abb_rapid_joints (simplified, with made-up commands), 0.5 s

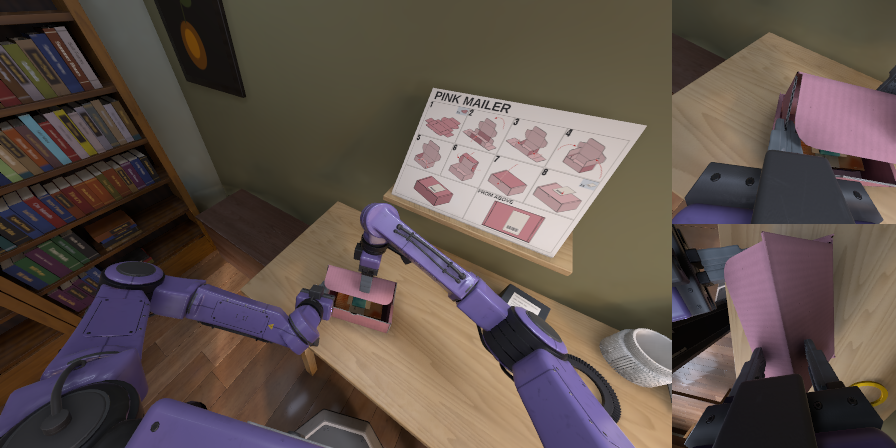R joints 62 9 115 77 -63 -134 26, 490 8 186, -17 1 -99, 98 -9 -17, 57. L joints 65 49 70 126 -164 -88 131, 473 130 125, 85 -5 -53, -5 -100 2, 2. Torso joints 809. Base. Camera 129 18 767, 68 16 -71, 22 -98 0
T_ROB_R: MoveAbsJ [62.3,9.0,114.8,77.0,-63.0,-133.8,25.9], v10, fine, tool0;
T_ROB_R: g_MoveTo 56.9;
T_ROB_L: MoveAbsJ [65.0,49.2,69.5,125.8,-163.7,-88.1,131.1], v10, fine, tool0;
T_ROB_L: g_MoveTo 1.8;
Set_torso [809.4];
Set_base [0.0,0.0,0.0];

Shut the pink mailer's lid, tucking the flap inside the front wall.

T_ROB_R: MoveAbsJ [62.0,9.1,114.9,77.1,-63.4,-133.5,25.9], v10, fine, tool0;
T_ROB_R: g_MoveTo 56.8;
T_ROB_L: MoveAbsJ [65.1,49.2,69.6,125.7,-163.6,-87.8,130.9], v10, fine, tool0;
T_ROB_L: g_MoveTo 13.8;
Set_base [-0.1,0.0,0.0];
